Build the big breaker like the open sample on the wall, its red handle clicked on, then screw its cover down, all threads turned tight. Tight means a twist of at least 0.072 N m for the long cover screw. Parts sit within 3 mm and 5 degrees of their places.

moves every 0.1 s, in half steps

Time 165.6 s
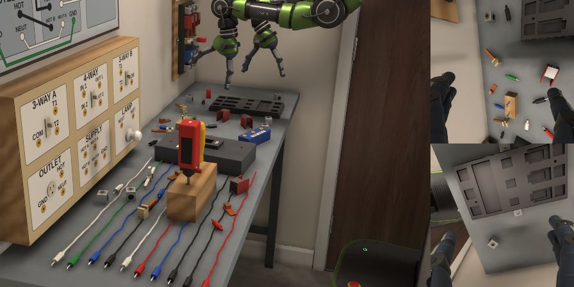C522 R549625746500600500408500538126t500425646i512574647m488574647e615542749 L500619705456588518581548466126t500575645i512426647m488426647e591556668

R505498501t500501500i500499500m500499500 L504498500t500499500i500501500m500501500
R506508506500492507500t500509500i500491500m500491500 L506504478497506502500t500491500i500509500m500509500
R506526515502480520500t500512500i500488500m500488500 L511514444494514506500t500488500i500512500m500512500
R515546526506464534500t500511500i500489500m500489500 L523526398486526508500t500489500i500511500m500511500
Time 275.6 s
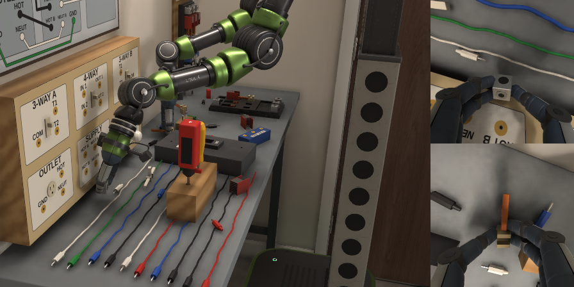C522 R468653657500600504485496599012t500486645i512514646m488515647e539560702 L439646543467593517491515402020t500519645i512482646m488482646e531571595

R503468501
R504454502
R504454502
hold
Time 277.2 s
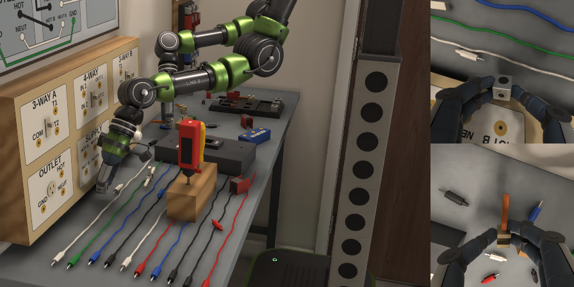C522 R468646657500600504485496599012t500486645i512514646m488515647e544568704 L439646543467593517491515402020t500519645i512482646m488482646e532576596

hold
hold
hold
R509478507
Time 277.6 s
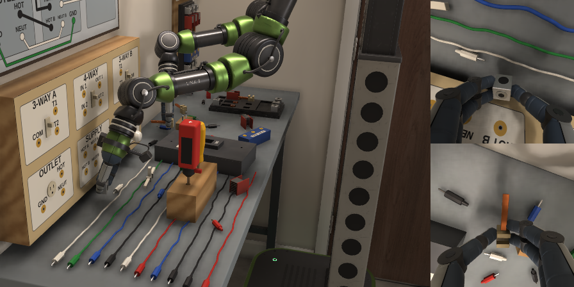C522 R468646657500600504485496599012t500485645i512513646m488514647e544568704 L439646543467593517491515402020t500519645i512482646m488482646e532576596

R519456516500502500500
R543442542500506500500
R571442567500508500500
R594456591500510500500
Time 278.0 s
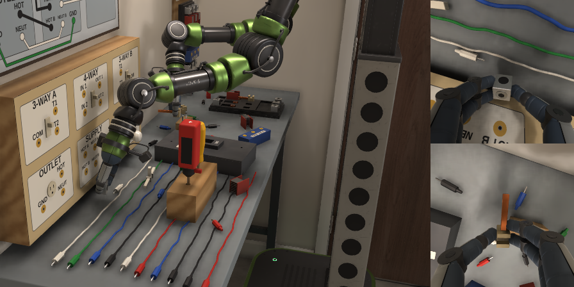C522 R475637664500600504488496599012t500485645i512513646m488514647e552574709 L439646543467593517491515402020t500519645i512482646m488482646e532576596

R606470604502512499500
R613486612502512499500
R613498614502512499500
R612506613502512499500
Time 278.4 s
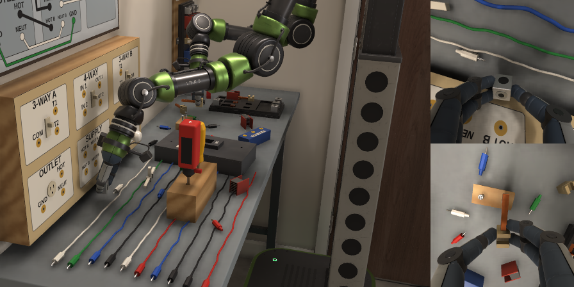C522 R493635682500600504495496600012t500485645i512513646m488514647e573583719 L439646543466593517491515402020t500519645i512482646m488482646e532576596

R612508613502512499500
R612510613502512499500
R612512613502512499500
R612516613502512499500
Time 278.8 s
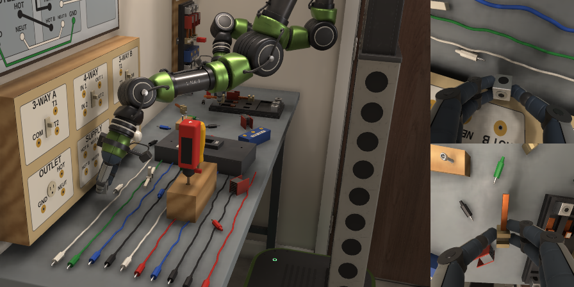C522 R511637700500600504502496600012t500485645i512513646m488514647e594585725 L439646543466593517491515402020t500519645i512482646m488482646e532576596

R609518612502512499500
R607526609503512498500
R600534601503512498500
R578546577
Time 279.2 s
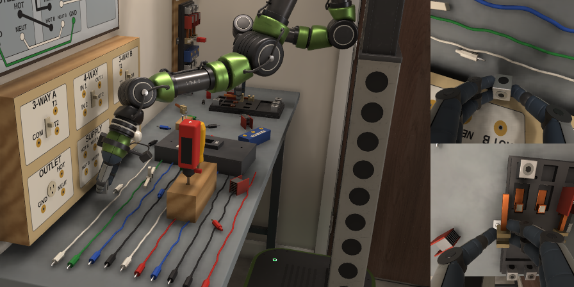C522 R528641718501600505509495599012t500485645i512513646m488514647e613583723 L439646543466593517491515402020t500519645i512482646m488482646e531576596

R550552549
R524542525
hold
hold
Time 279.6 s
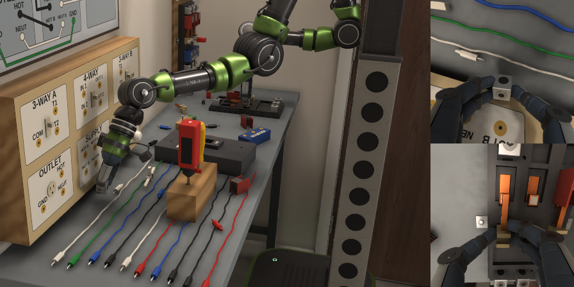C522 R532647722502600506510494599012t500485645i512513646m488514647e617581719 L439646543467593517491515402020t500519645i512482646m488482646e531575596

hold
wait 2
R503500501498500501500 Lt500492497i500507498m500505499
R502500503497498502500
R502502503
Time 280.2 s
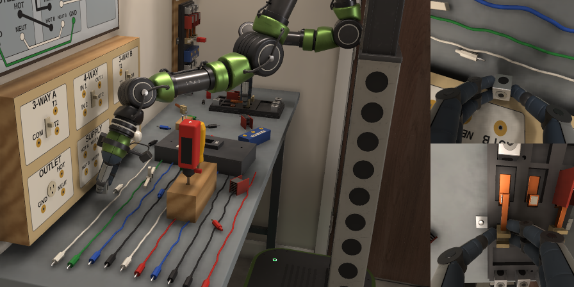C522 R532647722501600505510495599012t500485645i512513646m488514647e617581719 L439646543467593517491515402020t500519645i512482646m488482647e531576596

R502506503
R503508501
R503510501
R503508501
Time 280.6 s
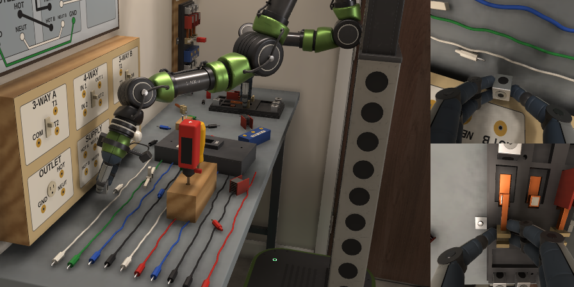C522 R532649722501600504509496599012t500485645i512513646m488514647e617581719 L439646543467593517491515402020t500519645i512482646m488482647e531576596

R503508501
hold
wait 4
R501502502
hold
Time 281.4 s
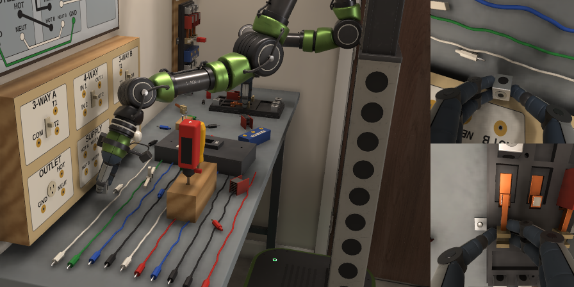C522 R532650722501600504509496599012t500485645i512513646m488514647e617581719 L439646543466593517491515402020t500519645i512482646m488482647e531575596

hold
R503500501
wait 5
R502500503t500504499i500497499m500495498
R502502503t500501500i500499500m500499500 Lm500507498
Rt500499500i500501500m500501500
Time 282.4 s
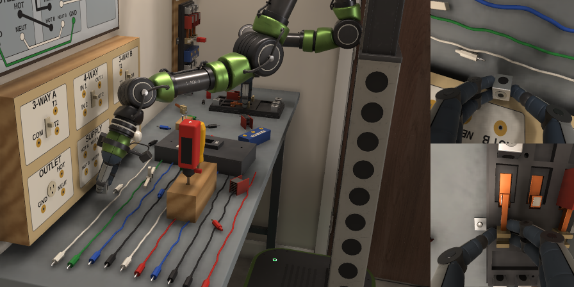C522 R532650722501600504509496599012t500485645i512514646m488515647e617581719 L439646543467593517491515402020t500519645i512482646m488482647e531575596

Rt500497500i500503500m500502500
Rt500496500i500504500m500503500
R501496502t500493500i500506499m500506499
R500472500t500486500i500510500m500510499
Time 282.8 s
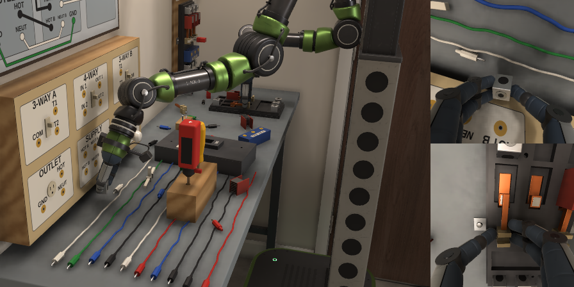C522 R532650722501600504509496599019t500483645i512518646m488519647e617582719 L439646543467593517491515402020t500519645i512482646m488482647e531576596

R495446499500504500500t500485500
R459426494501522502500t500493500m500505500
R418426491499542503500t500499500
R372448485499560503500
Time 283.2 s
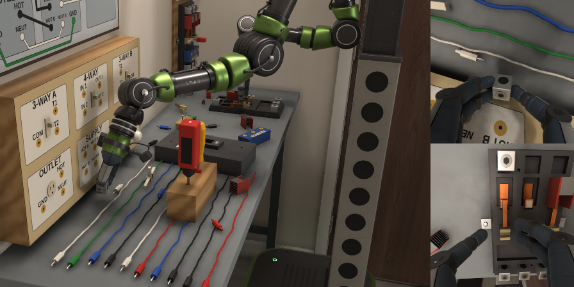C522 R527640722501600505519495598038t500471645i512526646m488526647e615582720 L439646543466593517491515402020t500519645i512482646m488482647e531576596

R349474481498572501500
R336496479498578501500
R333508478498580501500
R336518479499578503500
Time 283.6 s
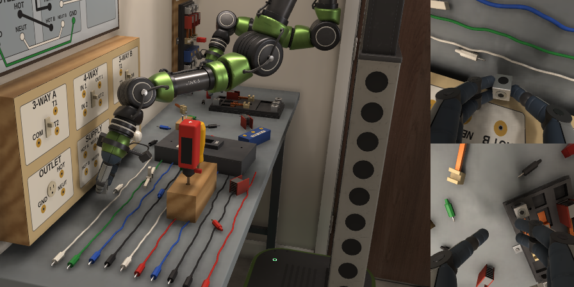C522 R501637718503600504557495582037t500472645i512526647m488526647e596585724 L439646543467593517491515402020t500519645i512482646m488482647e531575596

R344528481499574503500
R377540485500560504500
R417548489499542503500
R459540497499522503500
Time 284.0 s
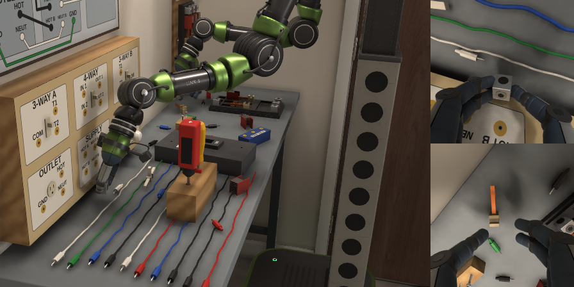C522 R478643715504600502583496556037t500472645i512526647m488526647e578584724 L439646543467593517491515402020t500519645i512482646m488482647e532576596

R486524499
hold
hold
hold
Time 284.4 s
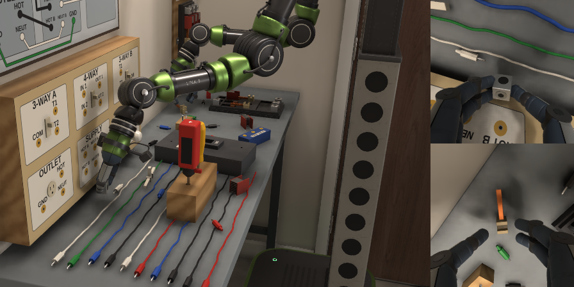C522 R476646715503600502585496553037t500472645i512526647m488526647e576583724 L439646543466593517491515402020t500519645i512482646m488482647e532576596

hold
R503510501t500504500i500495500m500495500
R504522500
R504530500500502500500i500495500m500495500
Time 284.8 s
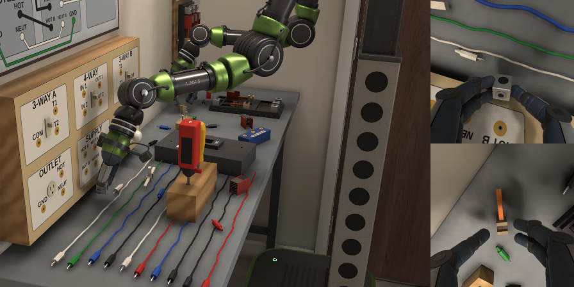C522 R476648715503600502585496553032t500474645i512523647m488523647e576583724 L439646543467593517491515402020t500519645i512482646m488482647e532576596

R505530501t500504500i500495500m500495500
R504522502t500504500i500495500m500495500
Ri500495500m500495500
Rt500504501i500495500m500495500
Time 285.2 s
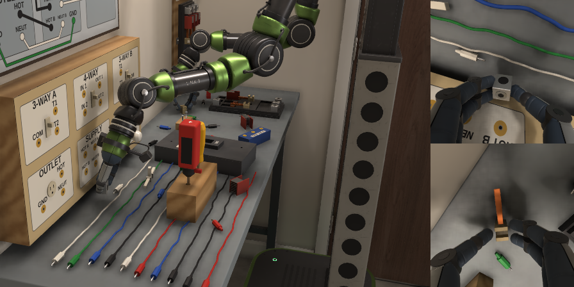C522 R477652715503600502585496552022t500479645i512518647m488518647e576583724 L439646543467593517491515402020t500519645i512482646m488482647e532576596

Rt500504501i500495500m500495500
Rt500504500i500495500m500495500
Rt500506500i500495500m500495500
Rt500503499i500499499m500499499
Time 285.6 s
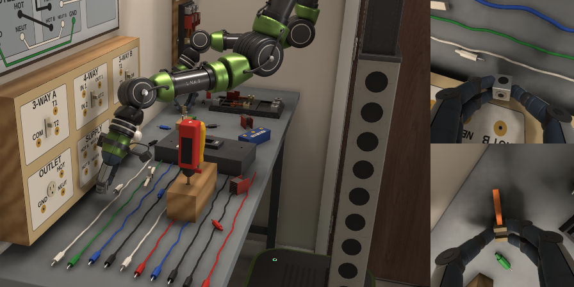C522 R477652715503600502585496552015t500482646i512514647m488514647e576583724 L439646543467593517491515402020t500519645i512482646m488482647e532576596

Rt500506498i500497498m500497498
Rt500509496i500494497m500494497
R503498501i500493497m500493497
R503490501m500493498
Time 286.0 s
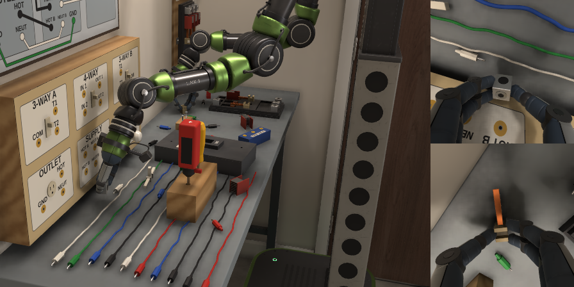C522 R477652715503600502585496552013t500483645i512514646m488514646e576583724 L439646543467593517491515402020t500519645i512482646m488482647e532576596

R503478501i500493498
R501462502
R501452502
R501460502
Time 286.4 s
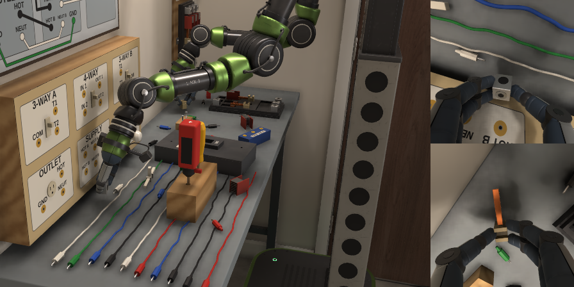C522 R477646715503600502585496552013t500483645i512513646m488514647e576583724 L439646543467593517491515402020t500519645i512482646m488482647e532576596

hold
hold
hold
hold
R509478504500498500500
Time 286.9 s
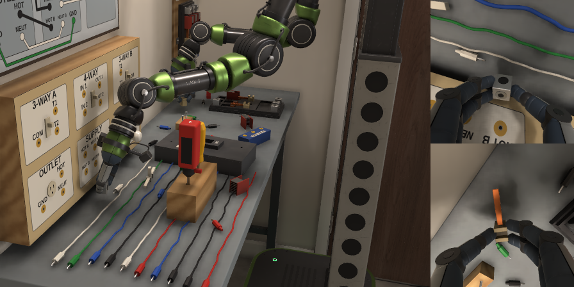C522 R477645715503600502585496552013t500483645i512513646m488514647e577583724 L439646543467593517491515402020t500519645i512482646m488482647e532576596

R520458507501492502500
R555448518499480503500
R592454529498468501500
R623470538498458501500
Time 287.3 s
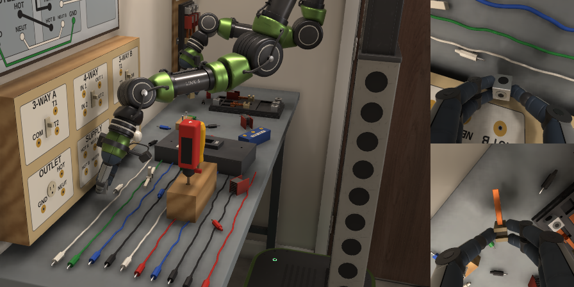C522 R486637718502600502579497562013t500483645i512513646m488514647e583584725 L439646543467593517491515402020t500519645i512482646m488482647e532576596

R638482543498452501500
R644494547498450501500
R646502546497448502500
R644508547498448501500
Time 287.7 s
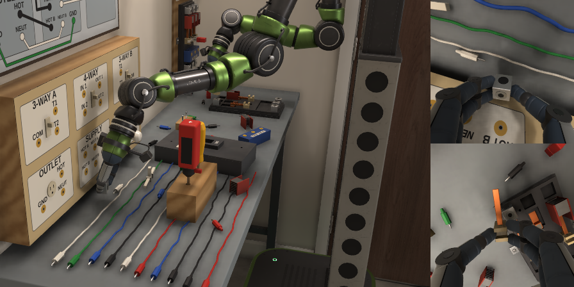C522 R509636725500600501558499581013t500483645i512513646m488514647e602584723 L439646543466593517491515402020t500519645i512482646m488482647e532576596

R643512545498448501500
R641520544498450501500
R631532540498454501500
R597546530500466500500
